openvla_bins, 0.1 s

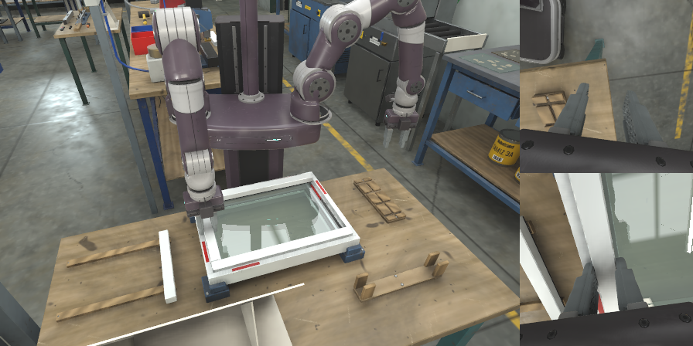R -142 148 884, 1 79 61, 95 -19 23, 25. L 472 -105 1140, 2 79 62, 100 -1 -2, 44. Base. Camera 741, -1 -79 -61

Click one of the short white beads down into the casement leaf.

128 128 128 128 128 128 119 128 128 128 128 128 128 120 128 128 128
